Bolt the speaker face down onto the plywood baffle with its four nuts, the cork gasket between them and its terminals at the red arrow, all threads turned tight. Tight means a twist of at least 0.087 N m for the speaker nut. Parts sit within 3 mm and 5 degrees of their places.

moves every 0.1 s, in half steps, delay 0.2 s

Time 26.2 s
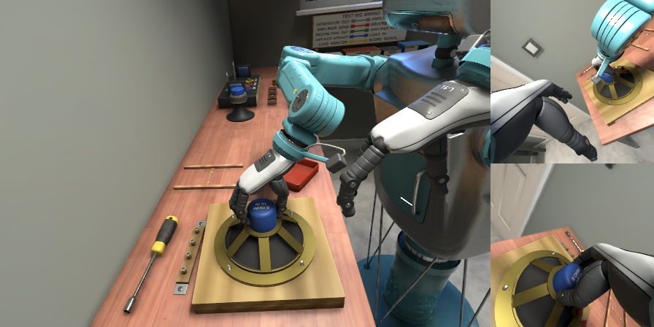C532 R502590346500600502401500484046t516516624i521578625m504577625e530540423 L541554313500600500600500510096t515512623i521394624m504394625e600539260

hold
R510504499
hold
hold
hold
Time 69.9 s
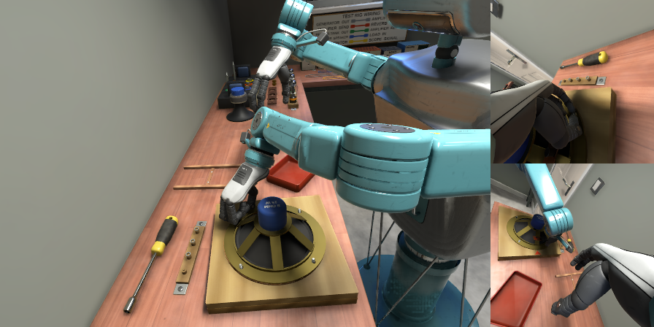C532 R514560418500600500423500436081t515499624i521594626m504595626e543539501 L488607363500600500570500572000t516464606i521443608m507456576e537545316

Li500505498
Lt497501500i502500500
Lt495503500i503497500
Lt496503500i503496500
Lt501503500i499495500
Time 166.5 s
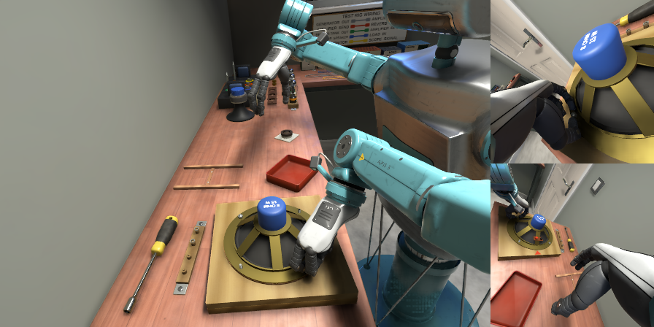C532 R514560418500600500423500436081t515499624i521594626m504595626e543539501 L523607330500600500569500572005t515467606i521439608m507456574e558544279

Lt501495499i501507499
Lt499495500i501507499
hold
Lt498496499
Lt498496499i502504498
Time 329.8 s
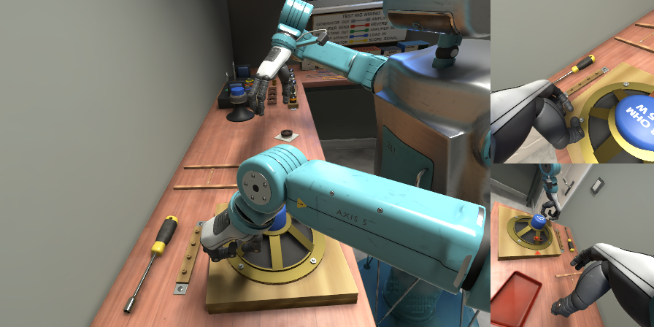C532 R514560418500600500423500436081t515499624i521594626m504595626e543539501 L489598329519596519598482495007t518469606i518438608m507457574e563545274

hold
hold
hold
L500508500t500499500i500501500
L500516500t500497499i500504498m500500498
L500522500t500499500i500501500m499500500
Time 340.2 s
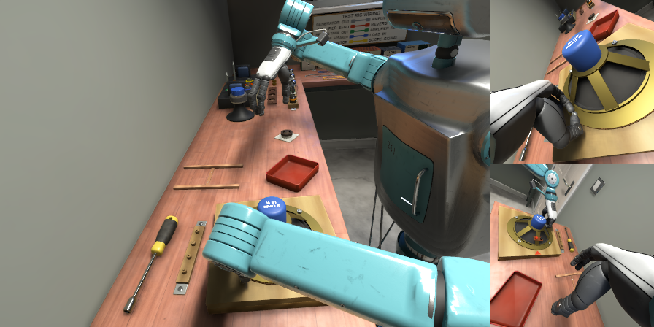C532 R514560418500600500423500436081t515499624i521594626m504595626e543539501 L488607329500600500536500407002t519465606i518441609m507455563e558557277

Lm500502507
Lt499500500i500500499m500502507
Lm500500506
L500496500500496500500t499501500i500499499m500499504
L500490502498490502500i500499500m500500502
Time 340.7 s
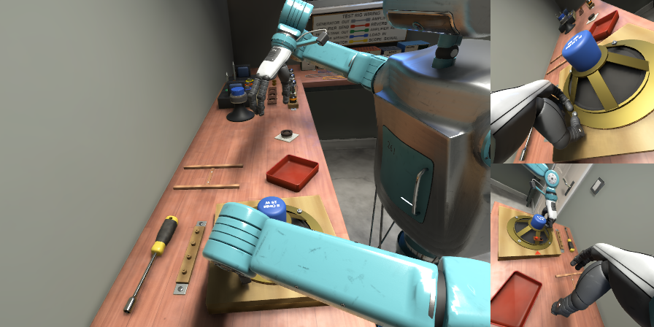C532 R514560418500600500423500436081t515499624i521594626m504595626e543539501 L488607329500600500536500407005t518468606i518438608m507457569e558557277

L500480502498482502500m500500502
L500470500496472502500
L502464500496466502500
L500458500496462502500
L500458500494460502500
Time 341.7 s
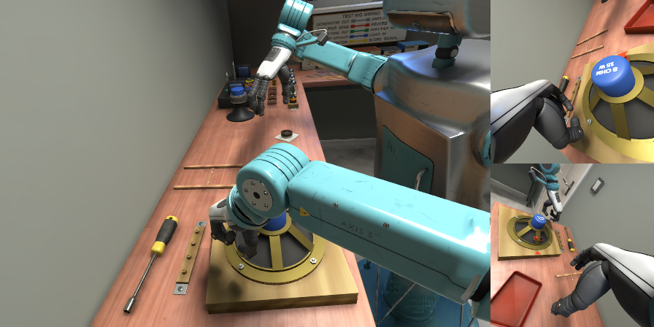C532 R514560418500600500423500436081t515499624i521594626m504595626e543539501 L488592329497600493575498434006t517468606i518437608m507457574e564546273

L501468512494462502500
L501470514496460504500
L499472516496460504500
L500478520496460502500
L500480524494460502500
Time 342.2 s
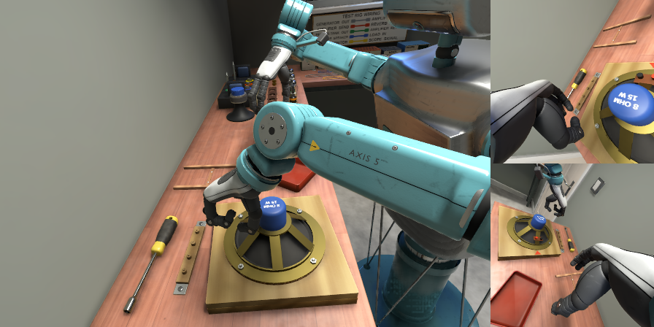C532 R514560418500600500423500436081t515499624i521594626m504595626e543538501 L488583331498599488593498464006t517468606i518437608m507457574e563538276

L502484526494460502500e475468540
L502486530494462502500e474464548
L500488532496462504500
L501492536496460504500
L501494538494460502500
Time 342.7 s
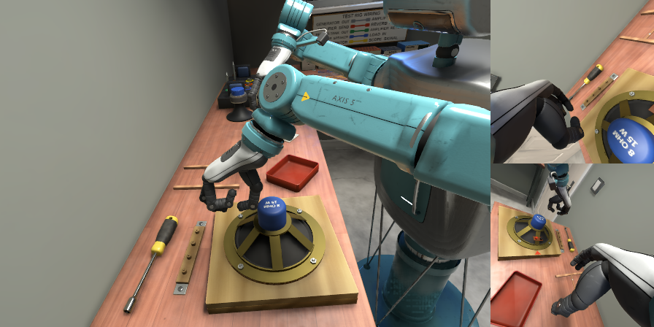C532 R514560418500600500423500436081t515499624i521594626m504595626e543538501 L488578337500599484600499499006t517468606i518437608m507457574e557530286

L503498542494460502500
L501500544496460502500
L501502544496462502500
L501504544494462502500
L501506542494460504500e478492580
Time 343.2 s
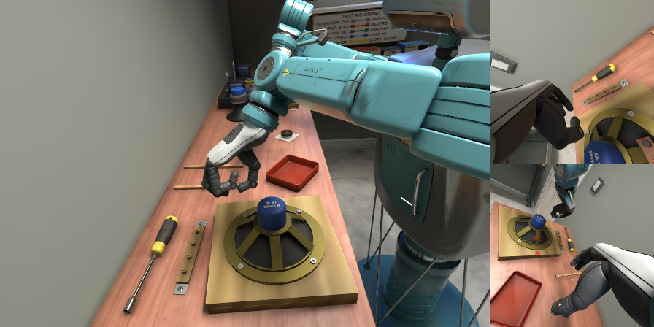C532 R514560418500600500423500436081t515499624i521594626m504595626e543539501 L489576347504598481594503535006t517468606i518437608m507457574e548525302

L501510538494460504500
L500510532494462504500
L500516528496462502500
L500518524496462502500e489510567
L500522522494460502500e489520565
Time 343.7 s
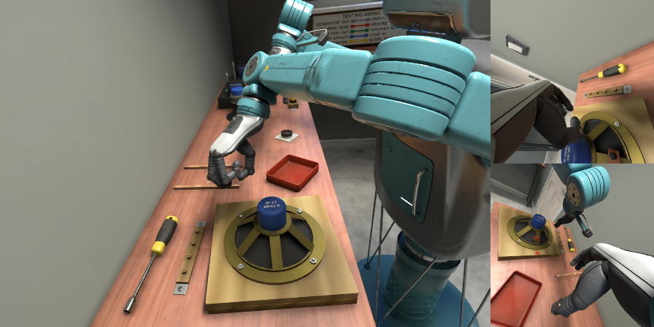C532 R514560418500600500423500436081t515499624i521594626m504595626e543539501 L489578357508597478576508565006t517468606i518437608m507457574e542525322

Re500498500 L499522516494460504500e484538553
L501528512496462504500
L498532506496462502500e492534547
L498534504494462502500e500524550
L500538502494462504500e500522554
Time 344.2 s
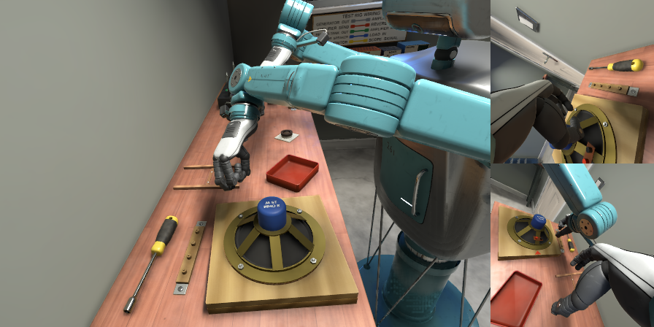C532 R514560418500600500423500436081t515499624i521594626m504595626e543539501 L489584362514597478548513587006t517468606i518437608m507457574e538532337

L500542500494460504500e502528554
L498542498496462502500e502534554
L500540500496464502500e504540558
L500538500496474502500e503540544
L498538502498488502500e499534518
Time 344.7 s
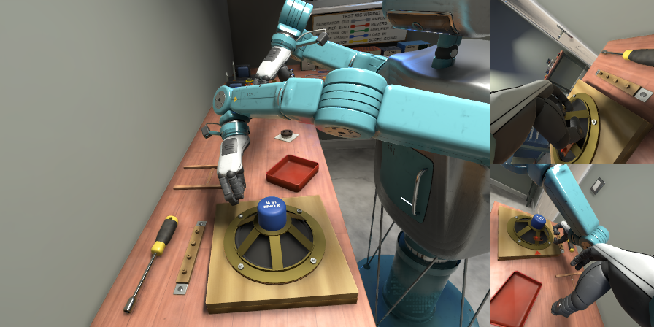C532 R513560418500600500423500436081t515499624i521594626m504595626e543538501 L489594363519596480514518597006t517468606i518437608m507457574e538540351

L500532500e494524502
hold
hold
L500500500500500500500
hold
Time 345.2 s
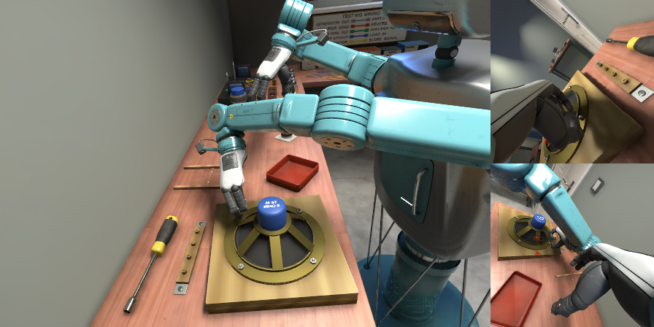C532 R514560418500600500423500436081t515499624i521594626m504595626e543538501 L489602363520596481502519598006t517468606i518437608m507457574e538547356

hold
L500504500498498500500
L500506500496496498500t500498499i500502499
L500508500496496498500t500499500i500501500
L502506500498496498500t500498499i500502499
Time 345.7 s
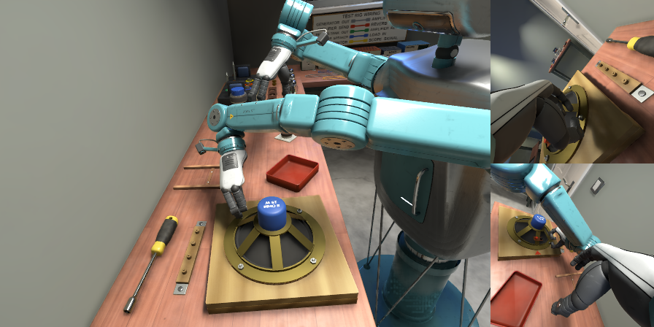C532 R514560418500600500423500436081t515499624i521594626m504595626e543538501 L489602363520596480501520598006t517468606i518437608m507457574e538548357

L502504500t501496498i501504498m500500497
Lt500500501i500501500m499500500
Lt500501501i500499501
hold
hold
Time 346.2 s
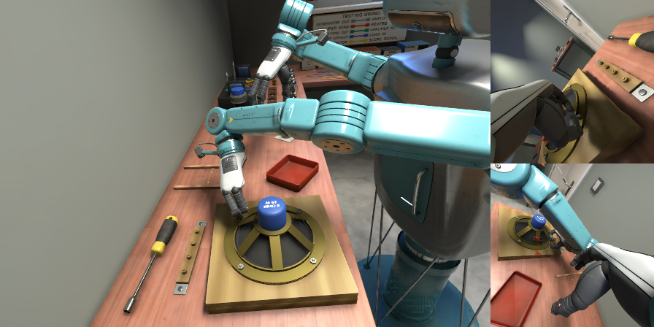C532 R514560418500600500423500436081t515499624i521594626m504595626e543538501 L489604363522595479499521598002t518466606i518440607m506457573e539551360

L500500498502502502500
L500500498504508504500
L500502498508514505500
L502502500512516505500
L502500500512518505500e492468448
L500502500513516507500
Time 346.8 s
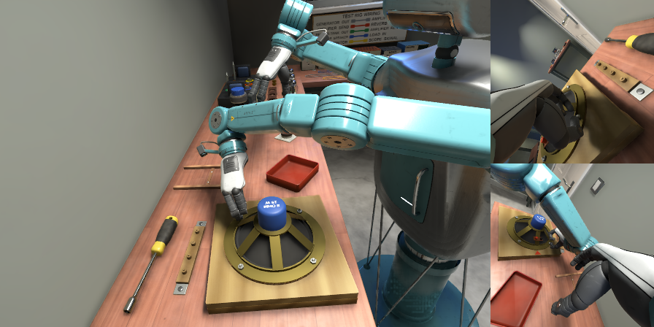C532 R514560418500600500423500436081t515499624i521594626m504595626e543538501 L489604363519596481504519598004t518467606i518439608m506457574e538545355

L500510500508510505500e493496464
L500518500504504502500e493514483
L498516500e493520492
L498508500e498512496
Le498506500
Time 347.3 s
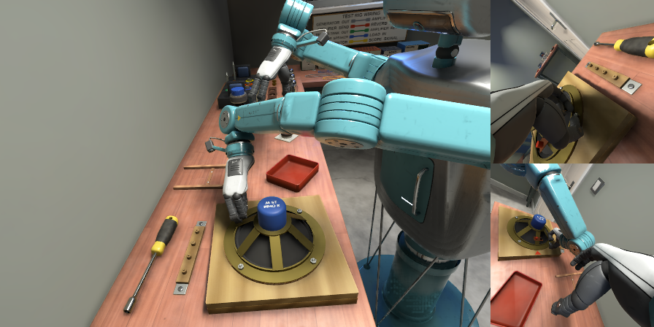C532 R514560418500600500423500436081t515499624i521594626m504595626e543538501 L489606363513598487514511598004t518467606i518439608m506457574e537542345

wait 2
Li499499501
hold
Lt500497500i500502501
L502500500t500495500i500504500
Li501505500e498506494
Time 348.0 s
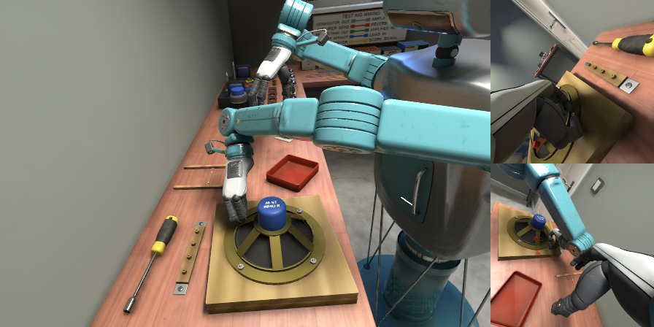C532 R514560418500600500423500436081t515499624i521594626m504595626e543538501 L489607363513598487514511598004t518467606i518439607m506457574e536543345

Li501505500
Lt500503500i500501500
Lt500499498i500503498
Lm501500498
Li500504498m501500497
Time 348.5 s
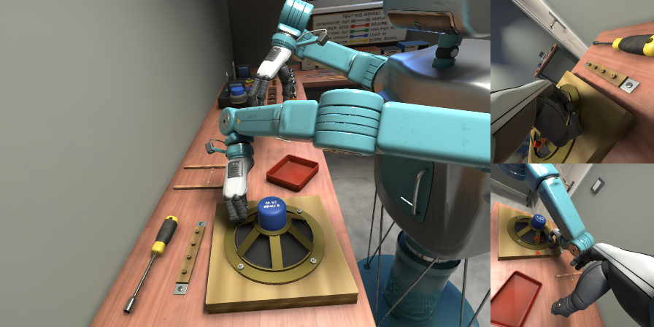C532 R514560418500600500423500436081t515499624i521594626m504595626e543538501 L489607363513598487514511598000t518465606i519443608m506457574e536544344

hold
Lm500499498
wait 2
L500500500500502500500m500500499
L502502500506512504500e498494468
L502502498513522509500t501497499
L502502498517528513500e499482432
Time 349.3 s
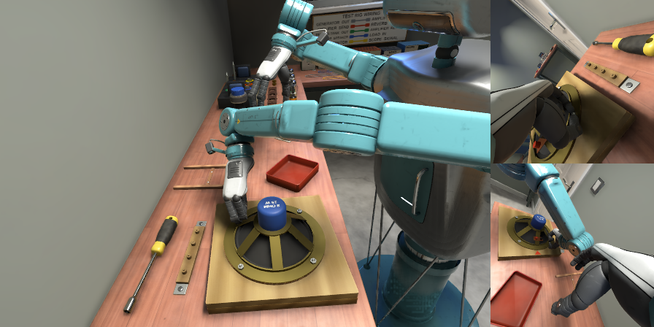C532 R514560418500600500423500436081t515499624i521594626m504595626e543538501 L489607363513598487516510598000t518464606i519443607m507456570e536544344

L500502498517530513500t500496498i501505498m500500499
L500502500513530509500t500495498m500500498
L500502500509530507500t500494497i501506497m500500498
L500502500506530504500m500500498e503498462
L500502500502530502500t501493497i502507497m500500498
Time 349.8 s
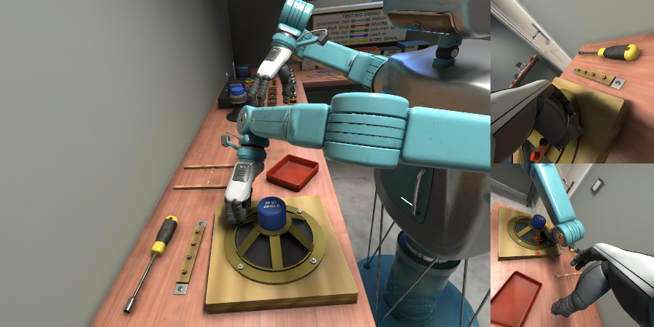C532 R514560417500600500423500436081t515499624i521594626m504595626e543538501 L489607363501600498539501592000t518464606i519443607m507456568e536540329

L500502500500528500500
L500502500500528500500t501492496i501508496m500500498
L500502500500528498500
L500502500500528498500t501491495i501509495m500499498
L500502500500518500500
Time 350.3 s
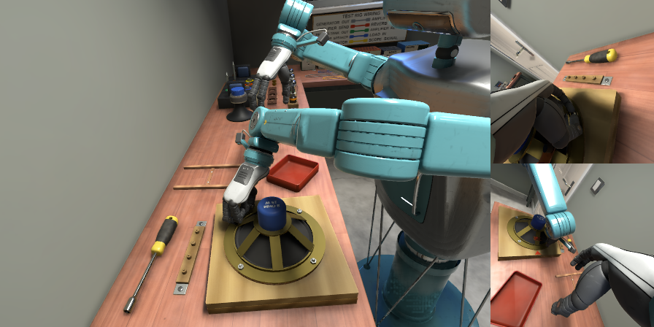C532 R514560418500600500423500436081t515499624i521594626m504595626e543538501 L489607363499600500562500578000t517464606i519443608m507456565e537538321

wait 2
Lt500493496i501507496
Lt500498499i500503499
Lt500501500i500499500
L500500500t500502500
Lt500503500i500498500
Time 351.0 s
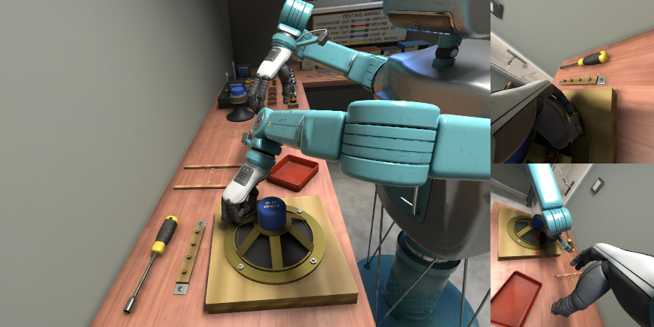C532 R514560418500600500423500436081t515499624i521594626m504595626e543538501 L489607363500600500570500571000t518464606i519443608m507455564e538538318

Lt500503500i500497500
hold
Li499497500m500501505
Lm500502507
Lm500501507
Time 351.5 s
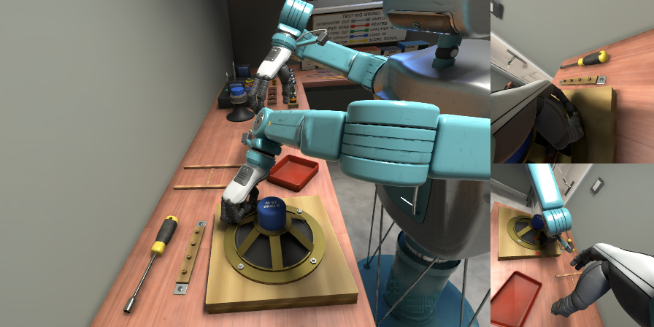C532 R514560418500600500423500436081t515499624i521594626m504595626e543538501 L489607363500600500570500571005t518467606i518440607m507455564e538538318

Lm499500506
L500500500500494500500
L500500502500484500500
L500500502500476500500m500500501
L502502500500472500500i500501500
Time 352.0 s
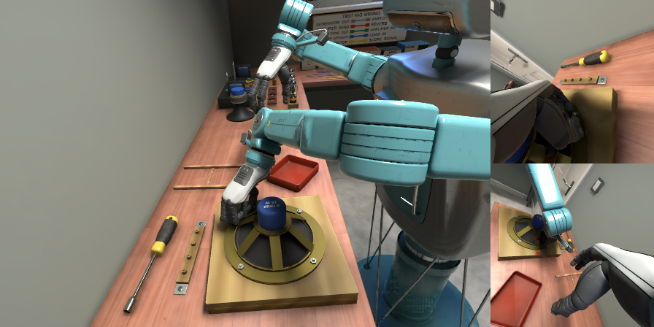C532 R514560418500600500423500436081t515499624i521594626m504595626e543538501 L489607363500600500568500574005t518468606i518438608m506457573e538538318

L502502500500472500500
L500500500500472500500
L500502502500478500500
hold
L500504500
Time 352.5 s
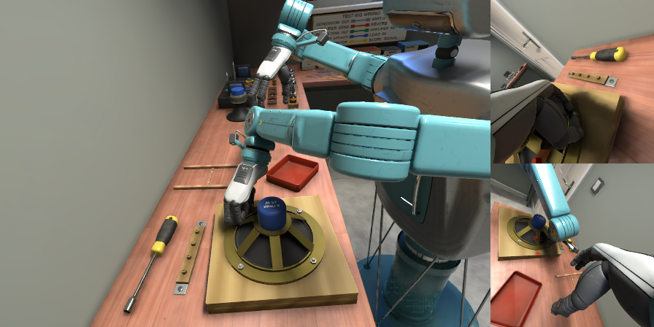C532 R514560418500600500423500436081t515499624i521594626m504595626e543538501 L489607363500600500548500588005t518468606i518438608m506457574e536540323

hold
L500502500
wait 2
Lt500496501i501504501
L500500500
Lt500496500i500505500
Lt500501500i500505500
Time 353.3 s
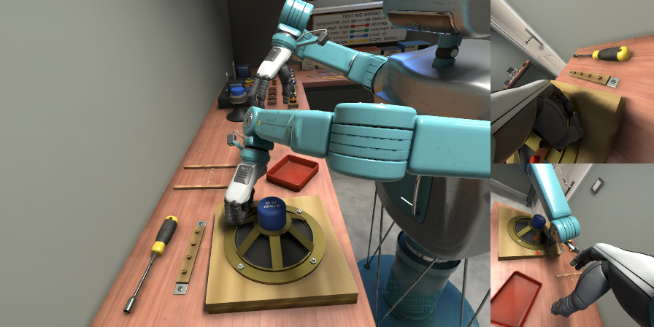C532 R514560418500600500423500436081t515499624i521594626m504595626e543538501 L489607363500600500546500589002t518466606i519441608m506457574e536541325

Lt500502499i500501499
Lt500500499i500502499
Lt500498498i500503498m500500497
hold
Lt501497499i501504499m500500497
Lm500500497
Lt500498500m500500497
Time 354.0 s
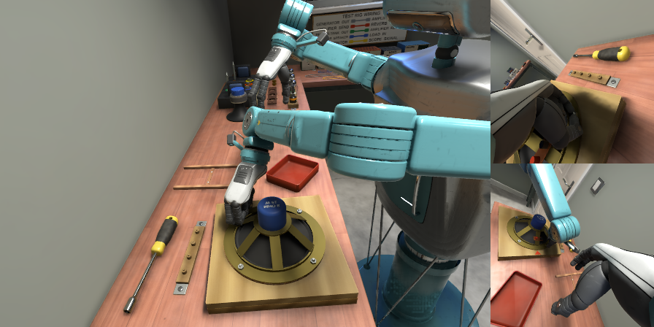C532 R514560418500600500423500436081t515499624i521594626m504595626e543538501 L489607363500600500546500589000t518465605i519444607m506457572e536541324

hold
Lt500497499i500504498m500499500
Lm500500501
Li501505497
Lm500500501
hold
L500502502500502500500
Lt501496498i501506496
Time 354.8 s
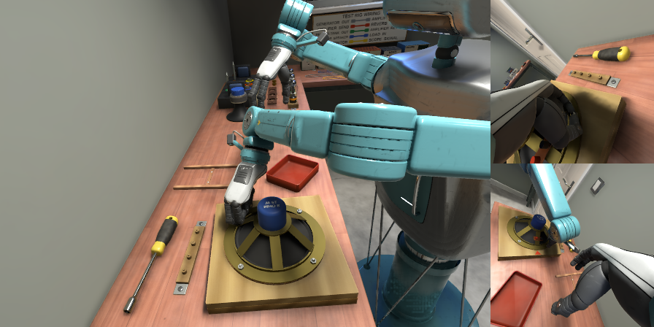C532 R514560417500600500423500436081t515499624i521594626m504595626e543538501 L489607363500600500546500589000t518464606i519444608m506457569e536541324

L500500502500502500500
Lt501495498i501507496
L500500502500502500500
Lt501494497i502508495m500500499
L500500502500502500500
Lt501493497i502509495
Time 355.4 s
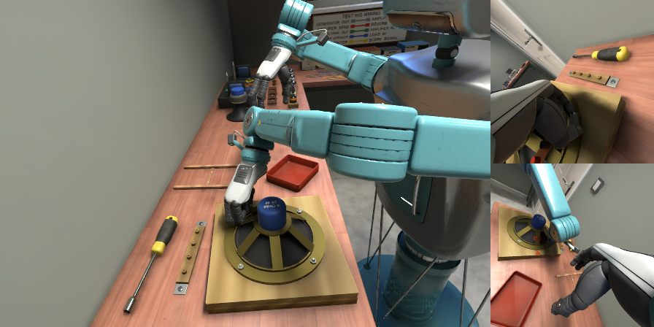C532 R514560417500600500423500436081t515499624i521594626m504595626e543538501 L489607363500600500547500588000t518464606i519444608m506456569e536541324

L498500500500502500500t501492496i501510494
L498500500500504500500
Lt501490496i500511494m500500499
hold
L500500500500502500500t501489495i499512493e500494504
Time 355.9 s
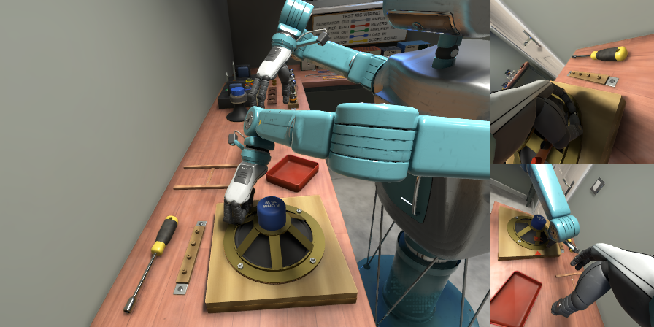C532 R514560418500600500423500436081t515499624i521594626m504595626e543538501 L489607363500600500549500587000t518464606i521444608m506456569e536541324

hold
Lt502487493i498513491m500500499
L502502500500502500500
hold
L500502500500502500500t503486492i502514490
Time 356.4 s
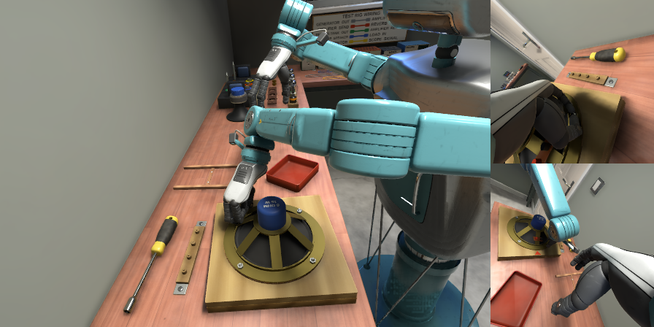C532 R514560418500600500423500436081t515499624i521594626m504595626e543538501 L489607363500600500550500587000t517464606i519445608m506456567e536540324

hold
Lt503485491i502515489m500499499
hold
Lt503483490i503516489m500500499
hold
hold
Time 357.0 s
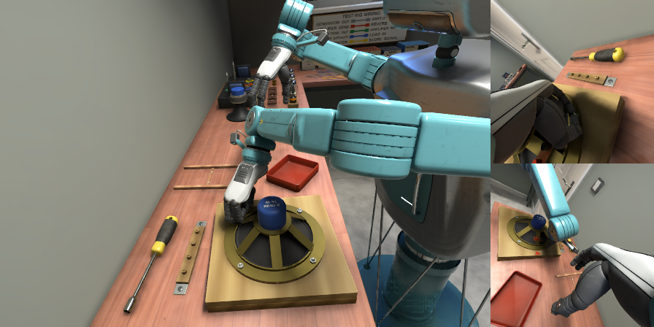C532 R514560418500600500423500436081t515499624i521594626m504595626e543538501 L489607363500600500551500586000t517464606i519445608m506456566e537539323

Lt503482489i503517488m500500499
hold
Lt504481488i504518487m500499499
hold
Lt504480487i504519486m500500499
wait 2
L500500498500508498500t505478486i505520485m500500499
L500500498500514498500
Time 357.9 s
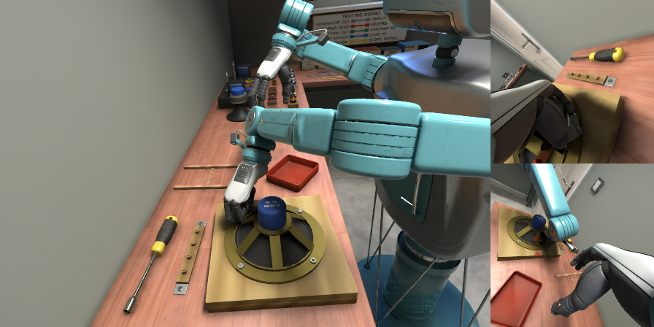C532 R514560418500600500423500436081t515499624i521594626m504595626e543538501 L489607363500600500551500586000t517464606i519445608m506455564e537539323

L500502498500518500500
L500502498500518502500
L500502500500516500500
L498502500500516500500
L498502500500516500500
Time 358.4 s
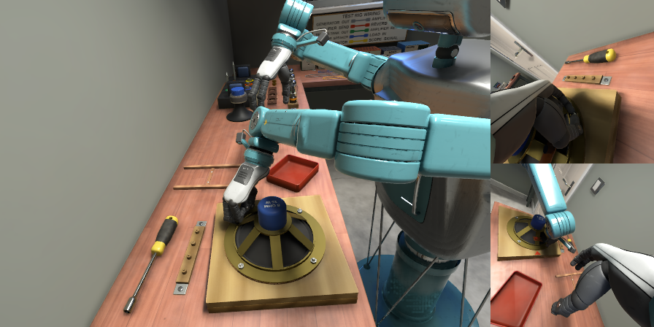C532 R514560418500600500423500436081t515499624i521594626m504595626e543538501 L489607363500600500562500578000t518464607i519445608m506455563e537539320

L500502500500516500500
L500502500500516500500
L500502500500516500500
L500502500500516500500
L498502500500514500500
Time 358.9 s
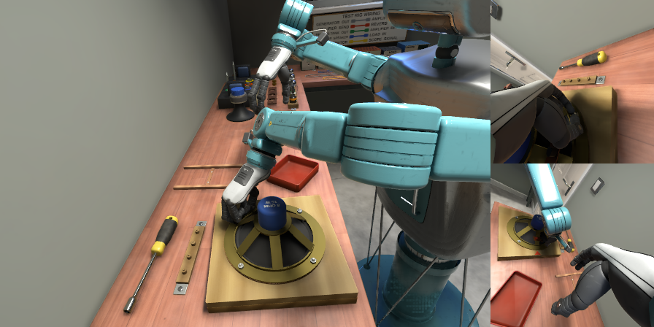C532 R514560418500600500423500436081t515499624i521594626m504595626e543538501 L489607363500600500573500569000t519464607i519445608m506455563e538538317

L498502500500514500500e504492494
L500502500500514500500
L500502498500514500500
L500502498500514500500
L500502500500514500500
